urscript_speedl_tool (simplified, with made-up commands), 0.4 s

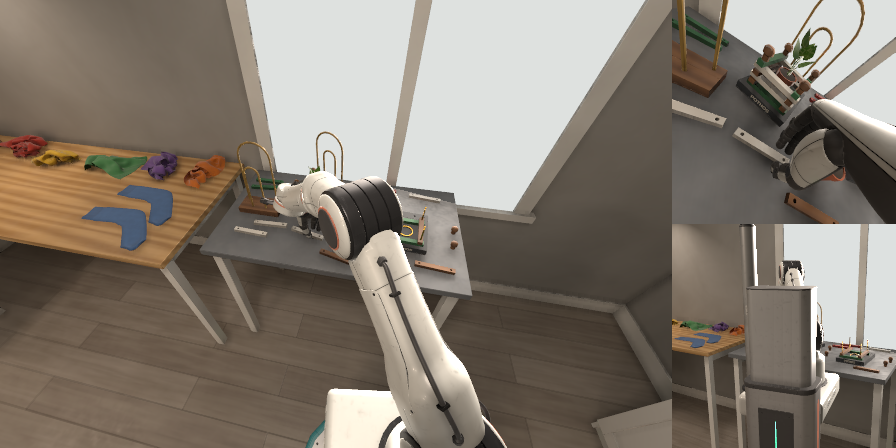R -91 740 714, 0 100 0, 41 0 91, 25, tips 22 43 176, 30 90 178, 6 90 178, -18 90 173, -39 94 155. Base. Camera 791, 0 70 71, 100 0 0

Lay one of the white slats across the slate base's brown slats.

speedl(in_tool([0.004, 0.024, 0.057, 0.00, 0.00, 0.00]), a=5)
rq_move(207)
set_thumb([0.000, 0.000, 0.000])
set_index([0.000, 0.000, 0.000])
set_middle([0.000, 0.000, 0.000])
set_ring([0.000, 0.000, 0.000])
set_little([0.000, 0.000, 0.000])
set_base([0.000, 0.000, 0.000])
